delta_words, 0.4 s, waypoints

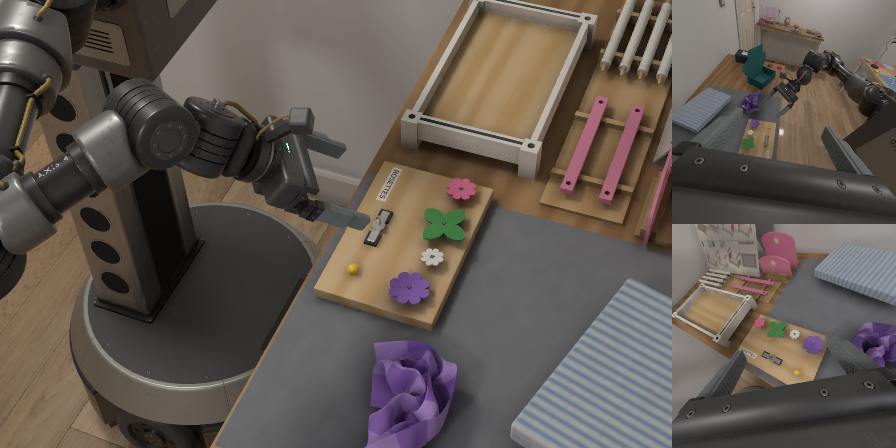R -42 993 965, 74 63 22, 23 7 -97, 110. L 50 712 1234, -39 45 -81, -90 2 44, 110. Camera 1994, -4 74 67, 100 5 0

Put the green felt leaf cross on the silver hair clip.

R right 18 down 89 away 87 tipnear 7 ccw 13 tipleft 7 L left 1 away 1 tipaway 0
